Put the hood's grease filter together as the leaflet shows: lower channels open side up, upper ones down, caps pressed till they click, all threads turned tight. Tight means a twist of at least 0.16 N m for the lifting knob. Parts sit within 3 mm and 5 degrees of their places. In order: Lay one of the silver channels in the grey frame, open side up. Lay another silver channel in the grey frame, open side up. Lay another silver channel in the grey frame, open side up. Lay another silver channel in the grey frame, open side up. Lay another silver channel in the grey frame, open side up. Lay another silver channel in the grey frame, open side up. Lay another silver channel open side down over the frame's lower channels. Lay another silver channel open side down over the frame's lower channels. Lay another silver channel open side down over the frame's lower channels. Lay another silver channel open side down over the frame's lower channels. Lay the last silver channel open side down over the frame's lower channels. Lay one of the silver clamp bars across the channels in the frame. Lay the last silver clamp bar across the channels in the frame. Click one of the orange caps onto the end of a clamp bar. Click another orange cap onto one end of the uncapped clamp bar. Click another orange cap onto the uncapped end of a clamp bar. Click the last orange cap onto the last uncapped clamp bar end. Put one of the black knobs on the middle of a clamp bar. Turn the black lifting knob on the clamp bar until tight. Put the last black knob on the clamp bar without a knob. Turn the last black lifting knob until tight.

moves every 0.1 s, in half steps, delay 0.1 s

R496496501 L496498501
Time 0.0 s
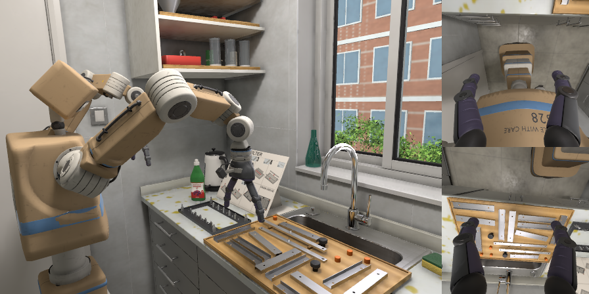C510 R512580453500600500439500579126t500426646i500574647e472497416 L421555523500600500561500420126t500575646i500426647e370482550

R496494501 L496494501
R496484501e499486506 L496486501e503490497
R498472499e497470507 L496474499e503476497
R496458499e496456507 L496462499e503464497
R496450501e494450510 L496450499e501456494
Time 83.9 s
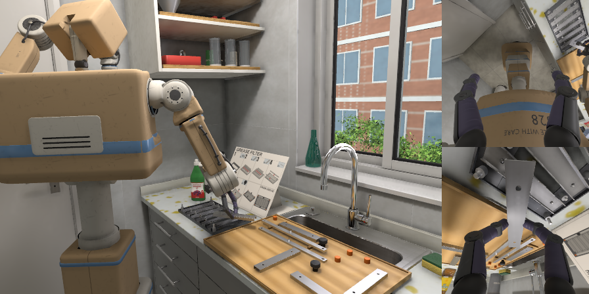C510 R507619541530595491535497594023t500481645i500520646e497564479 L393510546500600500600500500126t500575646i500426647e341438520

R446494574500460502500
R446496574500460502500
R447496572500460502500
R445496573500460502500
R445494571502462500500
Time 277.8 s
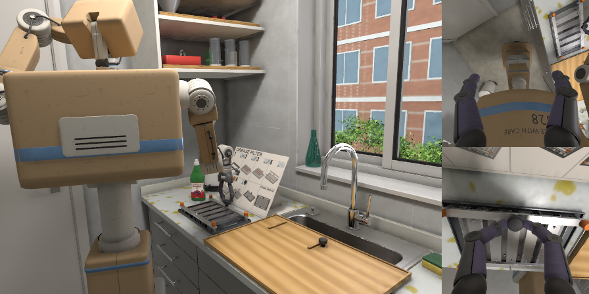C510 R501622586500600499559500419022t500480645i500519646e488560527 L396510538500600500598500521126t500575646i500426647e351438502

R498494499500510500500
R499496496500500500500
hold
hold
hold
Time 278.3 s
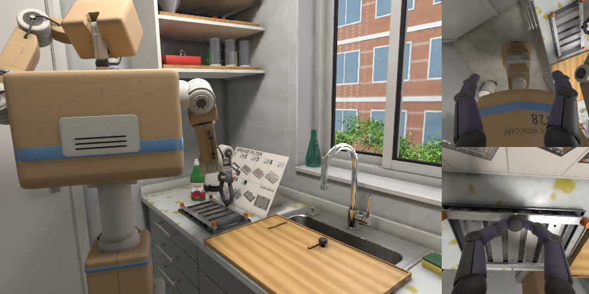C510 R501622586500600499557499418022t500480645i500519646e488560528 L396510538500600500598500521126t500575646i500426647e351438502

hold
R498496499t500517493i500474488
R498496500500494500500t500508498i500488496
R498490500500466500500t500499500i500500501
R498484499502434500500t500497500i500502500
R500482498502416500500t500495500i500503500
R500482498500412502500t500496500i500502499
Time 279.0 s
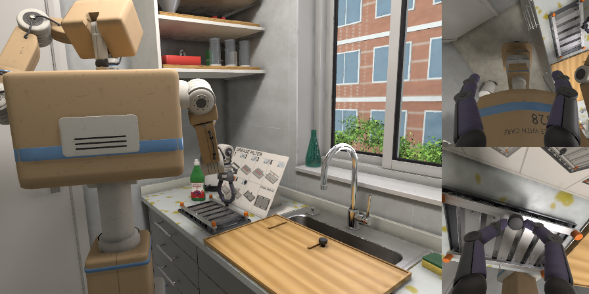C510 R501620586500600500579499439027t500478645i500522647e489560526 L396510538500600500598500521126t500575646i500426647e351438502

R500482498500410502500t500498500
R499480496500410500500t500499500i500502500
R499482496500414500500t500499500i500502500
R498482499500414500500
R498482499500412502500t500499500
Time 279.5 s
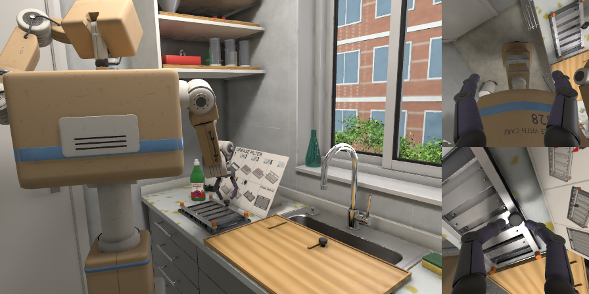C510 R502616586501600499599499514033t500475646i500525646e491562522 L396510538500600500598500521126t500575646i500426647e351438502

R501482494500416500500i500501500
R508488484501442498500
R519494469501470496500t500498500i500502500
R533498449501484494500
R546500434500482492500
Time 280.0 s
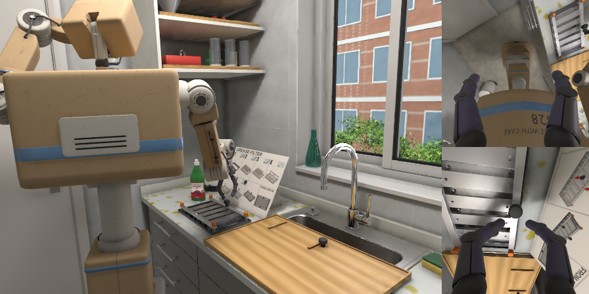C510 R504614583503600500579498562037t500473646i500526646e492564518 L396510538500600500598500521126t500575646i500426647e351438502

R555500419500478490500
R559498412499478488500
R561496410497476488500
R561496412495474489500
R564498413493474489500
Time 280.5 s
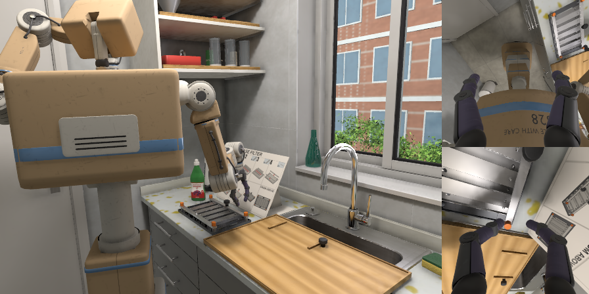C510 R520614562512599502564491576038t500472646i500527646e499568498 L396510538500600500598500521126t500575646i500426647e351438502

R566498413491476488500
R568496414491476488500
R569496416491476488500
R571498418491476490500
R571498418491476490500
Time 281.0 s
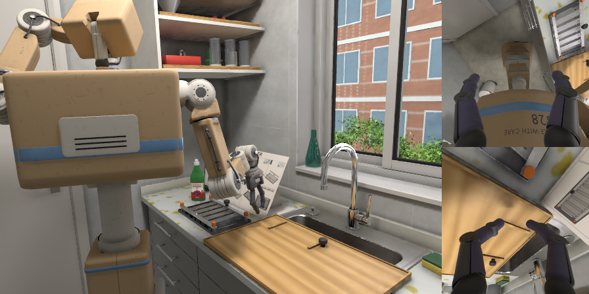C510 R538614540521598499545491589038t500472646i500527646e500568481 L396510538500600500598500521126t500575646i500426647e351438502

R573498419489476490500
R573498419489476490500
R575500419491476490500
R573500419493476489500
R569500420493476489500
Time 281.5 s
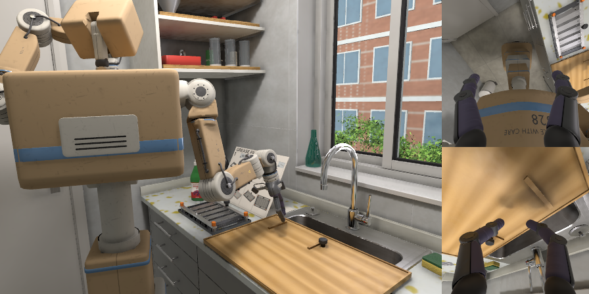C510 R557614520529596497524496597038t500472646i500527646e494568474 L396510538500600500598500521126t500575646i500426647e351438502

R571500416493476487500
R571500416495476487500
R571500416495478487500
R567506427495478489500
R562510442496482491500
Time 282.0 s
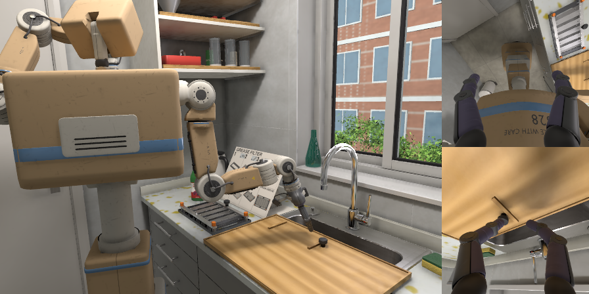C510 R576615498538593500502499600038t500472646i500527646e487571483 L396510538500600500598500521126t500575646i500426647e351438502

R543518465499488494500
R527520483500494498500
R511514495
hold
hold
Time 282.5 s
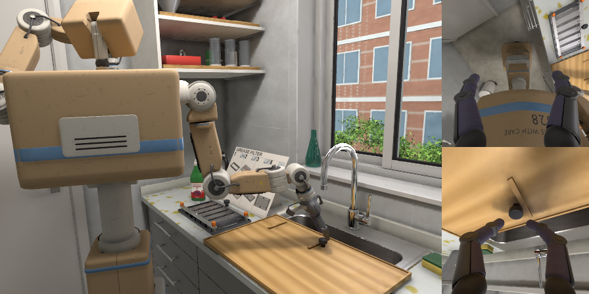C510 R585620492540592502494500600038t500472646i500527646e493570489 L396510538500600500598500521126t500575646i500426647e351438502

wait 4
R500498498
hold
hold
hold
R496510499501498498500
R492520500
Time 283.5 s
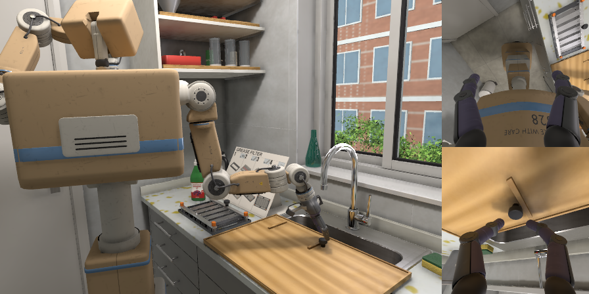C510 R585620492540592502494500600038t500472646i500527646e493570489 L396510538500600500598500521126t500575646i500426647e351438502

R493522497
R497518497
R499514496
R498506499
R498500499
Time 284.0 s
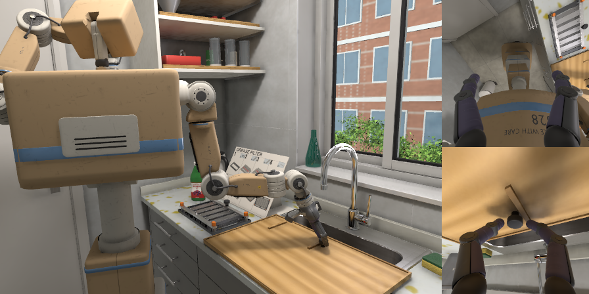C510 R584625492541591503493500600038t500472646i500527646e492570489 L396510538500600500598500521126t500575646i500426647e351438502

hold
hold
Rt500504500i500496500
hold
Rt500504500i500496500
Rt500504500i500496500
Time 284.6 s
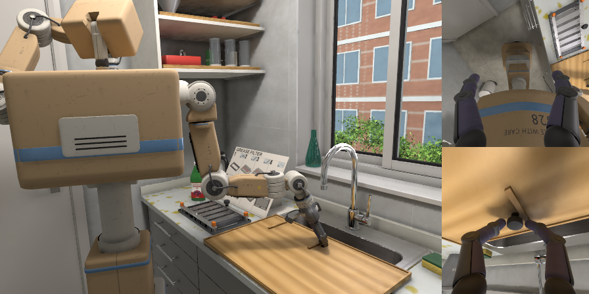C510 R584626492541591503493500600032t500475646i500524646e492570489 L396510538500600500598500521126t500575646i500426647e351438502

Rt500501500i500499500
Rt500503500i500495499
Ri500497500
Rt500503499i500495499
Rt500506498i500491497
Rt500509497i500486495
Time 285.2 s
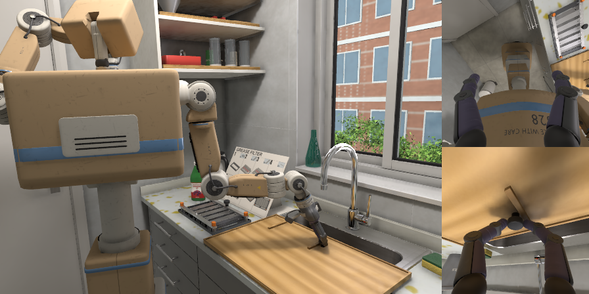C510 R584626492541591503493500600026t500479646i500521646e492570489 L396510538500600500598500521126t500575646i500426647e351438502

R500488498500498500500
R498472499t500509497
R490452502498496500500
R476436512492490502500
R460438530488480503500
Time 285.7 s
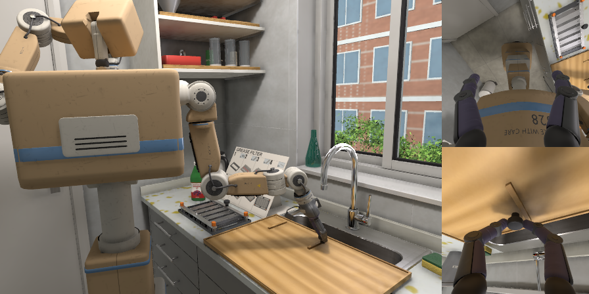C510 R583621493541591503492500600023t500479645i500520646e491570489 L396510538500600500598500521126t500575646i500426647e351438502

R443454553484474504500
R432474569483470506500
R426490579485468508500
R426498579490468509500
R422500578492468508500
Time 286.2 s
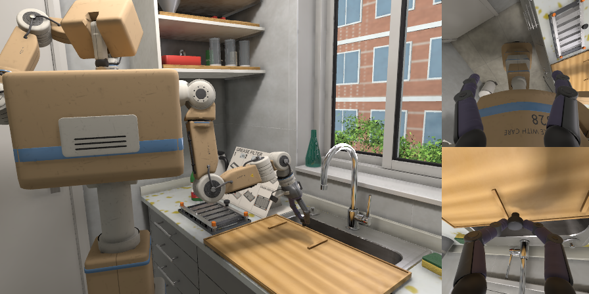C510 R569611507538593499470513595023t500479645i500520646e487570478 L396510538500600500598500521126t500575646i500426647e351438502

R417498575494466508500
R414498572496466507500
R413498566499464506500
R408498563501462506500
R404498555501462506500
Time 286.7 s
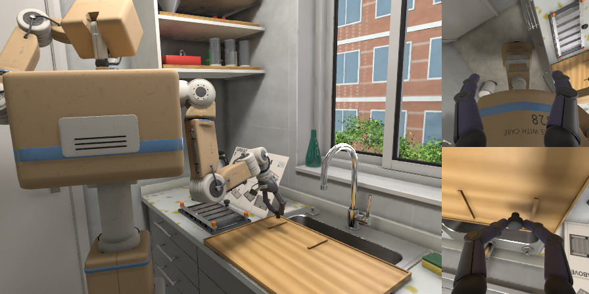C510 R548611526533594504444516581023t500479645i500520646e486569473 L396510538500600500598500521126t500575646i500426647e351438502

R403498552503464505500e483498490
R399498551506462507500e481498490
R400498546506462507500e480498492
R398498545508462506500
R395498543508462506500
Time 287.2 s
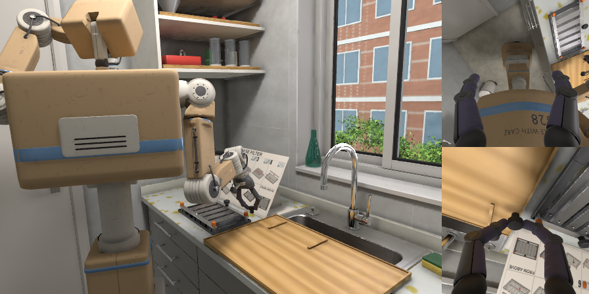C510 R524611540526595515420512559023t500479645i500520646e483569470 L396510538500600500598500521126t500575646i500426647e351438502

R395498541508462506500
R397498541510462506500
R397500541510462506500
R396500539510464506500
R396500539510464506500
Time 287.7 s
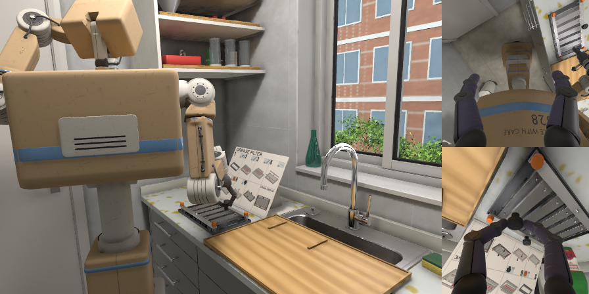C510 R498611551515595529405506530023t500479645i500520646e485568469 L396510538500600500598500521126t500575646i500426647e351438502

R395500541510464506500
R402502539512466505500
R410508536510468506500
R428516525507472504500
R454524515505482503500
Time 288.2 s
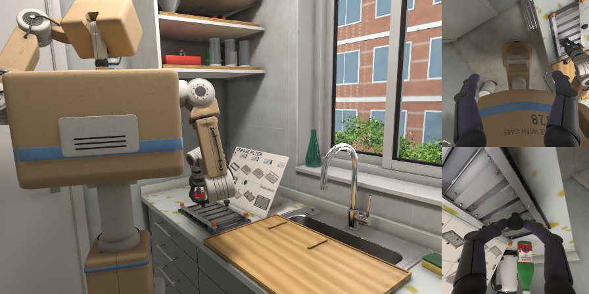C510 R473612562502592539400501501023t500479645i500520646e496569478 L396510538500600500598500521126t500575646i500426647e351438502

R477522506503490503500
R492512500
hold
hold
hold
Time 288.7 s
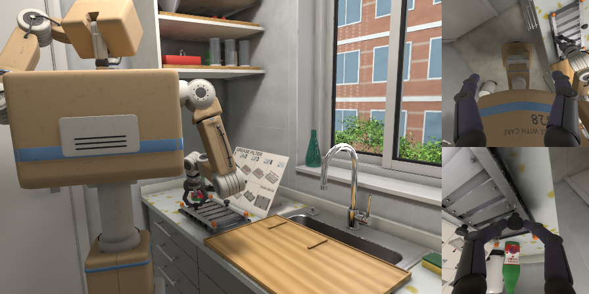C510 R467616564497591541400500493023t500479645i500520646e503568483 L396510538500600500598500521126t500575646i500426647e351438502

R499500496
R500500492
R499502488
R499504488
R498506492
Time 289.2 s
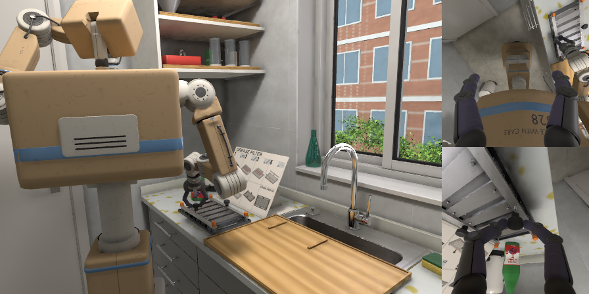C510 R467617563497591541400499493023t500479645i500520646e504567483 L396510538500600500598500521126t500575646i500426647e351438502

R497508497
R499508496
R499510496
R499510496
R498510499
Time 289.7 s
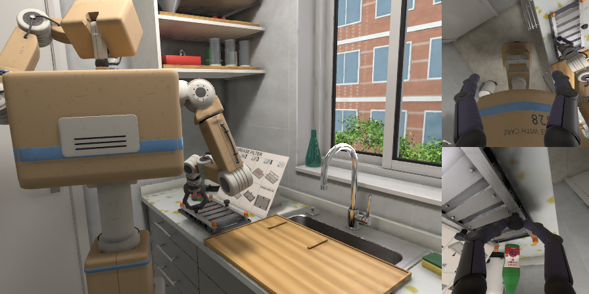C510 R467619562497591541400500493023t500479645i500520646e509566485 L396510538500600500598500521126t500575646i500426647e351438502

R498506499
R498498499
hold
hold
hold
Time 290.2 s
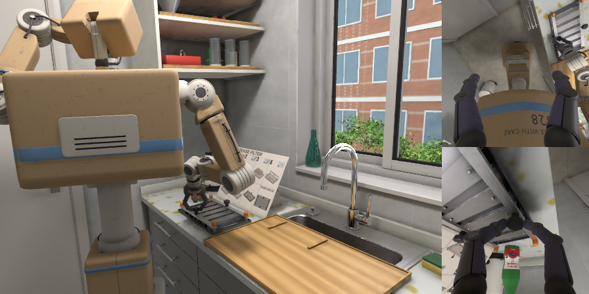C510 R467621562497591541400500493023t500480645i500519646e511565486 L396510538500600500598500521126t500575646i500426647e351438502

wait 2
Ri500489497
Rt500504499i500495499
Rt500499500i500501500
Rt500497500i500502500
Rt500497500i500503500
hold
R500496498
R499492502491500498500t500499500i500502500
R499492504479502497500t500498500
R498496500466502496500i500502501
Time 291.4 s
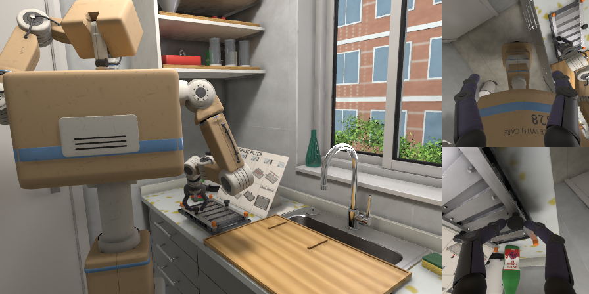C510 R467620563497592539400500492031t500476645i500523646e506567485 L397510538500600500598500521126t500575646i500426647e351438502

R497498497462500495500
R496498499460500495500t500499501
R499496502460500495500
R498494500468478495500
R498494499483440496500
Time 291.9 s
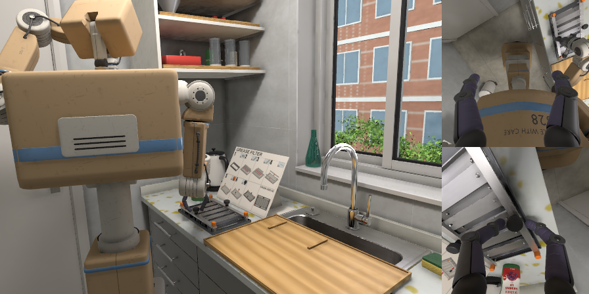C510 R467621563499600508400500493035t500473646i500525647e473570494 L396510538500600500598500521126t500575646i500426647e352438502

R497494497495410497500
R499496496500398498500
R500496498500398498500
R500498500500396500500e498498509
R500498498500398500500e504500501
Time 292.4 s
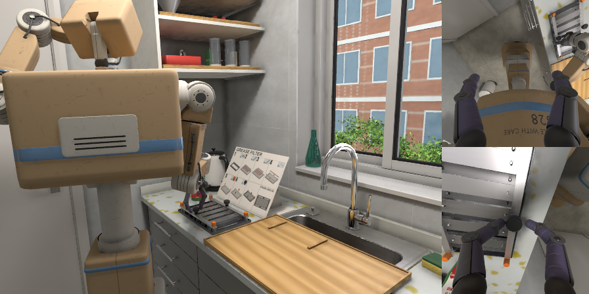C510 R467620563500600501430500428035t500473646i500525647e467569500 L396510538500600500598500521126t500575646i500426647e351438502

R500496498500398500500e504500499
R500496498502396500500e502500501
R500496498502398500500e502500501
R499498496500420500500
R499498496500458500500
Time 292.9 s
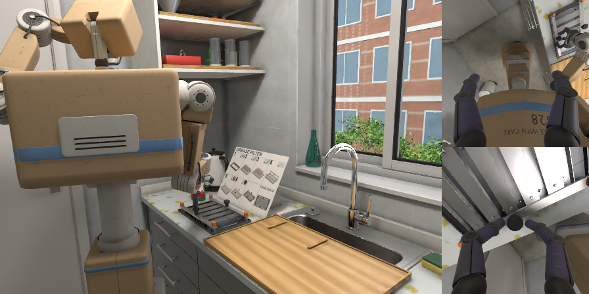C510 R467620563499600500515501401035t500473646i500525647e467569500 L396510538500600500598500521126t500575646i500426647e351438502

hold
R498496499
Rt500506500i500494500
hold
Rt500503500i500498500
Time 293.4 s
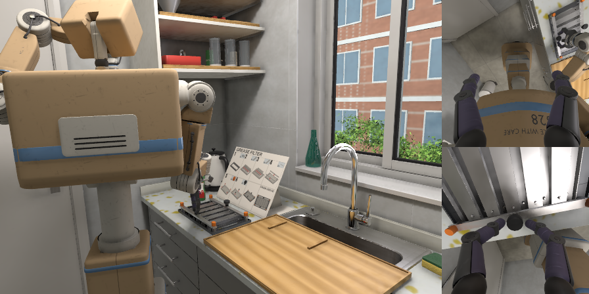C510 R467620563499600500533500406033t500475646i500524647e467568500 L396510538500600500598500521126t500575646i500426647e351438502

Rt500504498i500494498
Rt500507497i500490496
hold
Rt500508498i500487496
Rt500509497
Ri500486495
R500496498500524500500t500510497
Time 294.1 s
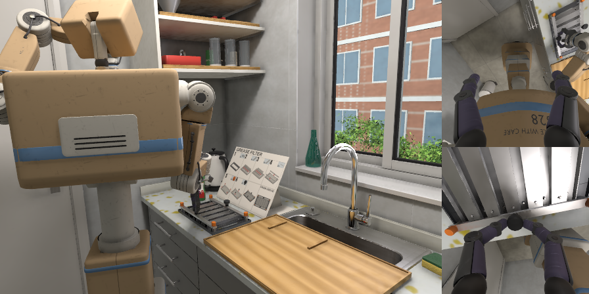C510 R467620563499600500533500406024t500479646i500520646e467568500 L396510538500600500598500521126t500575646i500426647e351438502

R500496498500566500500t500509497
R500496498500596500500
R499496496500608500500t500508497i500488496
R497496497500610500500i500487496
R500498498500610498500
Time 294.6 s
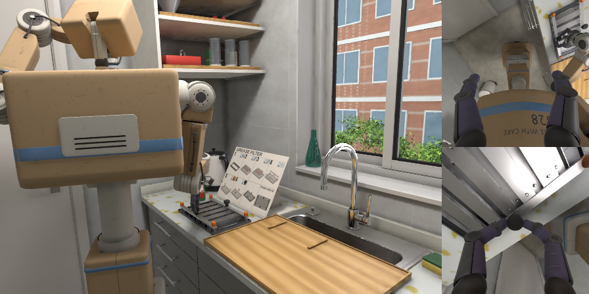C510 R467620563499600500475500403023t500479646i500520646e469569498 L396510538500600500598500521126t500575646i500426647e351438502

R500498498500612498500i500488496
R499496496500610500500
R499496496502610500500
R499496496500610500500
R497496497500610500500
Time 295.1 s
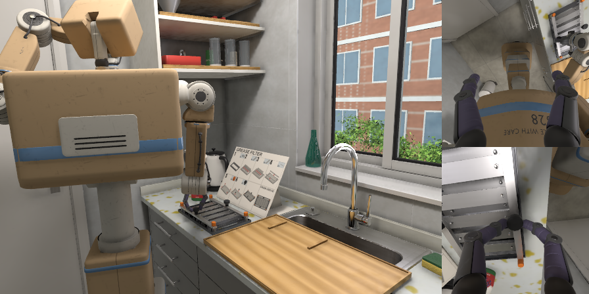C510 R467620563500600501405501467024t500479646i500519646e475570496 L396510538500600500598500521126t500575646i500426647e351438502

R497496497500610500500
R497496497500608500500
R497496497500608500500
R497496497500610500500
R497496497500612500500
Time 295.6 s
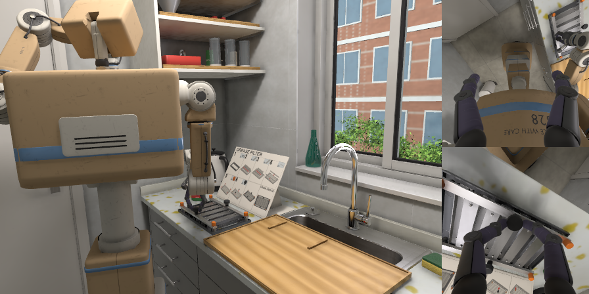C510 R467620563501600500420501560024t500479646i500519646e480570497 L396510538500600500598500521126t500575646i500426647e351438502

R497496497500610500500
R495496497500610500500
R495496497500608500500
R495496497500610500500
R495496497500612500500
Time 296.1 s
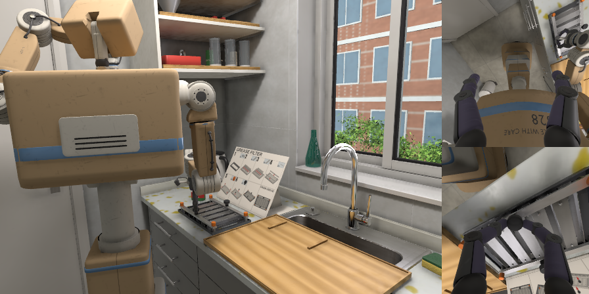C510 R467620563501600499505501600024t500479646i500519646e484570498 L396510538500600500598500521126t500575646i500426647e351438502

R496496499500612500500e517498519
R496496499500610500500
R498498499500610500500
R498496499500610500500
R498496499500610500500
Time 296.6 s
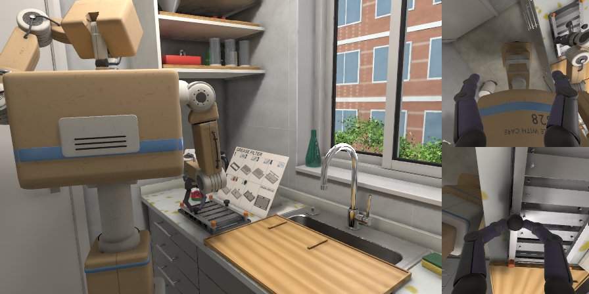C510 R467621563500600499586501551024t500479645i500519646e488570502 L396510538500600500598500521126t500575646i500426647e351438502

R498496499500608500500
R498496499500612500500
R498496499500586500500t500505499i500493498
Rt500500501i500499500
R498496499500482498500t500498500i500502500
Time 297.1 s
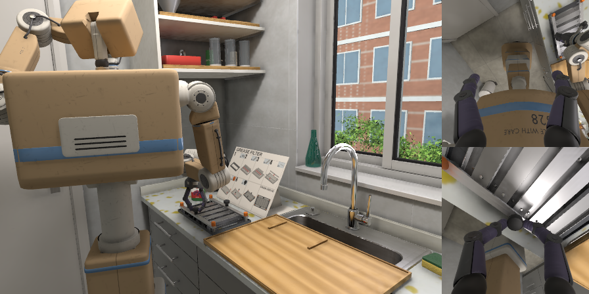C510 R467621563499600500592501462024t500479645i500520646e491569505 L396510538500600500598500521126t500575646i500426647e351438502

R498496499500430500500t500496500i500504500
R500498498500396500500t500497499
R500498498502384500500t500499500
R500498498502384500500
R500496498500384500500t500499500i500501500
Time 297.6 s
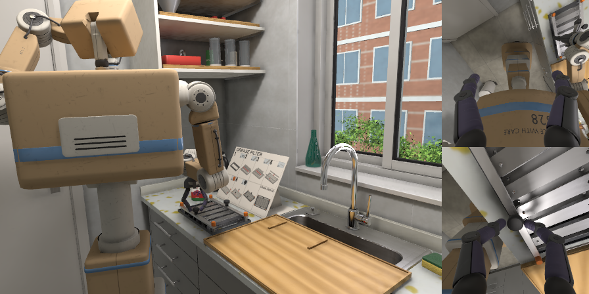C510 R467621563500600499598500518032t500475646i500524646e489569503 L396510538500600500598500521126t500575646i500426647e351438502

R497496497500386500500t500499500i500501500
R497496497500384500500
R500498498500384500500
R500498498500386500500
R500498498500388502500
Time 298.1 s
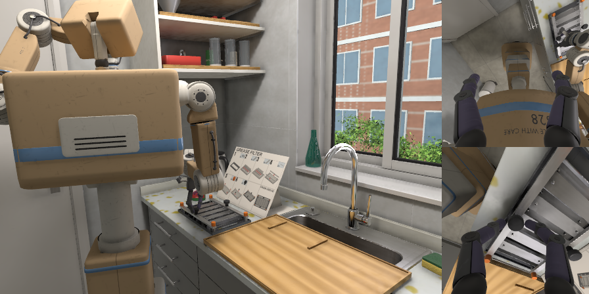C510 R467620563501600499534501594033t500475646i500525647e486570499 L396510538500600500598500521126t500575646i500426647e351438502

R498496499500386500500
R498496499500384500500
R500496498500386500500
R499498496500384500500
R499498496500384500500
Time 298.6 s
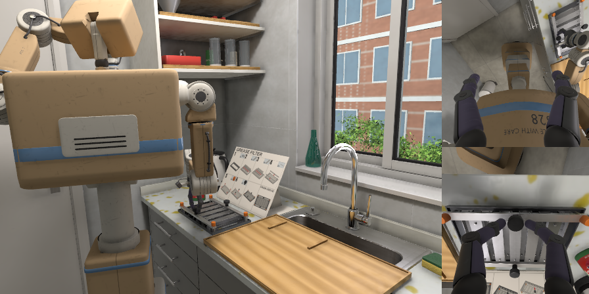C510 R467620563500600500438501579033t500475646i500525647e481571497 L396510538500600500598500521126t500575646i500426647e351438502

R497496497500386500500
R498496499500386500500
R500496498500384500500
R500498498500388500500
R500498498500386500500
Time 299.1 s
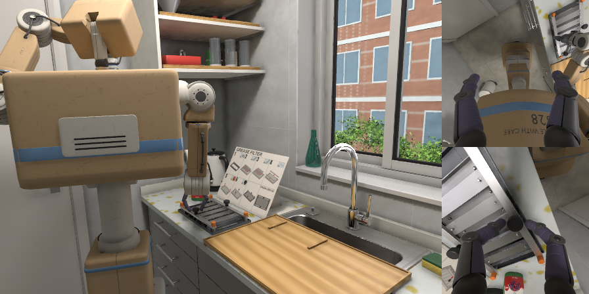C510 R467620563500600500401500487033t500475646i500525647e476570496 L396510538500600500598500521126t500575646i500426647e351438502

R498496499500386500500
R500496498500384500500
R500496498500384500500
R500498498502406500500t500504500i500495500
R497498497500446500500
